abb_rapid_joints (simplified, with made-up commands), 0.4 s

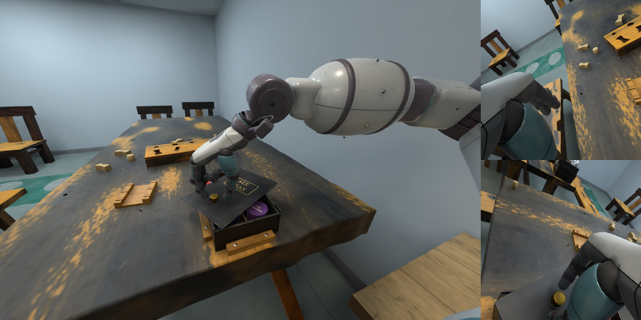R joints -8 111 60 132 103 -56 16, 553 -187 1085, 0 -1 -100, 69 72 0, 21, tips 22 29 153, 22 87 155, 9 54 92. L joints 150 58 -74 111 88 -99 53, 650 250 1286, 0 0 -100, -100 0 0, 119, tips 21 14 152, 30 -130 154, 6 -130 154. Torso joints 340. Base. Head -34 24. Camera 240 -52 1324, 76 -51 -41, -56 -83 0
T_ROB_R: MoveAbsJ [-7.8,111.2,60.0,132.4,103.3,-55.6,15.9], v10, fine, tool0;
T_ROB_R: g_MoveTo 20.9;
T_ROB_R: Set_thumb [21.7,29.0,153.2];
T_ROB_R: Set_index [22.3,86.6,154.7];
T_ROB_R: Set_middle [9.0,54.1,92.3];
T_ROB_L: MoveAbsJ [150.0,57.7,-74.1,111.4,87.5,-98.6,52.7], v10, fine, tool0;
T_ROB_L: g_MoveTo 119.0;
T_ROB_L: Set_thumb [21.5,13.6,151.9];
T_ROB_L: Set_index [29.9,-129.6,153.6];
T_ROB_L: Set_middle [5.8,-130.2,154.5];
Set_torso [339.9];
Set_base [0.0,0.0,0.0];
Set_head [-34.0,23.9];

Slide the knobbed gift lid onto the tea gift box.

T_ROB_R: MoveAbsJ [-2.2,117.2,56.9,139.3,83.4,-67.0,66.9], v80, fine, tool0;
T_ROB_R: g_MoveTo 20.7;
T_ROB_R: Set_thumb [21.9,29.5,153.2];
T_ROB_R: Set_index [22.1,86.2,154.6];
T_ROB_R: Set_middle [9.0,54.1,92.5];
T_ROB_L: MoveAbsJ [149.9,57.8,-74.1,111.4,87.5,-98.6,52.7], v10, fine, tool0;
Set_base [0.1,-0.1,0.0];
